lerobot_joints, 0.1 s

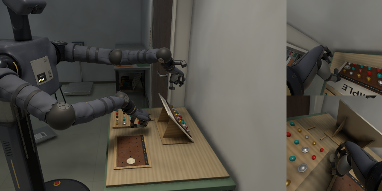R joints 70 13 -91 82 -131 48 -130, 568 97 38, -6 14 -99, 84 54 3, 17, tips 17 24 107, 17 68 108, 6 44 64, -10 41 57, -21 41 52. L joints 82 13 -64 46 30 -98 80, 738 234 213, 0 1 -100, -53 -85 0, 29, tips 16 -17 107, 16 -78 108, 6 -44 74, -10 -40 66, -21 -39 60. Torso joints 736. Base. Camera 782 -857 625, -19 90 -39, 98 21 1
{"right_j1.pos": 70.0, "right_j2.pos": 13.2, "right_j3.pos": -90.8, "right_j4.pos": 81.6, "right_j5.pos": -130.7, "right_j6.pos": 47.7, "right_j7.pos": -130.0, "right_grip.pos": 18, "right_thumb_x.pos": 16.8, "right_thumb_y.pos": 23.9, "right_thumb_z.pos": 106.8, "right_index_x.pos": 17.1, "right_index_y.pos": 67.8, "right_index_z.pos": 107.8, "right_middle_x.pos": 6.5, "right_middle_y.pos": 43.8, "right_middle_z.pos": 64.1, "right_ring_x.pos": -9.6, "right_ring_y.pos": 40.9, "right_ring_z.pos": 57.3, "right_little_x.pos": -21.5, "right_little_y.pos": 40.6, "right_little_z.pos": 51.8, "left_j1.pos": 82.5, "left_j2.pos": 13.4, "left_j3.pos": -64.3, "left_j4.pos": 46.3, "left_j5.pos": 30.1, "left_j6.pos": -97.5, "left_j7.pos": 80.3, "left_grip.pos": 30, "left_thumb_x.pos": 16.2, "left_thumb_y.pos": -16.6, "left_thumb_z.pos": 106.7, "left_index_x.pos": 16.0, "left_index_y.pos": -77.5, "left_index_z.pos": 107.7, "left_middle_x.pos": 6.4, "left_middle_y.pos": -43.8, "left_middle_z.pos": 73.8, "left_ring_x.pos": -10.1, "left_ring_y.pos": -39.9, "left_ring_z.pos": 66.1, "left_little_x.pos": -21.5, "left_little_y.pos": -39.1, "left_little_z.pos": 59.9, "t1.pos": 736.2, "forward.pos": 0.0, "left.pos": 0.0, "turn_left.pos": 0.0}

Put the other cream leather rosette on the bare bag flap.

{"right_j1.pos": 70.1, "right_j2.pos": 19.6, "right_j3.pos": -91.0, "right_j4.pos": 88.8, "right_j5.pos": -131.2, "right_j6.pos": 48.2, "right_j7.pos": -129.1, "right_grip.pos": 2, "right_thumb_x.pos": 16.7, "right_thumb_y.pos": 27.8, "right_thumb_z.pos": 104.7, "right_index_x.pos": 18.2, "right_index_y.pos": 61.5, "right_index_z.pos": 105.4, "right_middle_x.pos": 6.5, "right_middle_y.pos": 44.2, "right_middle_z.pos": 63.3, "right_ring_x.pos": -10.2, "right_ring_y.pos": 41.4, "right_ring_z.pos": 56.9, "right_little_x.pos": -21.2, "right_little_y.pos": 40.8, "right_little_z.pos": 51.2, "left_j1.pos": 82.5, "left_j2.pos": 13.4, "left_j3.pos": -64.3, "left_j4.pos": 46.4, "left_j5.pos": 30.1, "left_j6.pos": -97.6, "left_j7.pos": 80.3, "left_grip.pos": 30, "left_thumb_x.pos": 16.1, "left_thumb_y.pos": -16.5, "left_thumb_z.pos": 106.7, "left_index_x.pos": 15.8, "left_index_y.pos": -77.0, "left_index_z.pos": 107.8, "left_middle_x.pos": 6.4, "left_middle_y.pos": -43.8, "left_middle_z.pos": 73.8, "left_ring_x.pos": -10.2, "left_ring_y.pos": -40.0, "left_ring_z.pos": 65.4, "left_little_x.pos": -21.2, "left_little_y.pos": -39.2, "left_little_z.pos": 60.0, "t1.pos": 736.2, "forward.pos": 0.0, "left.pos": 0.0, "turn_left.pos": 0.0}
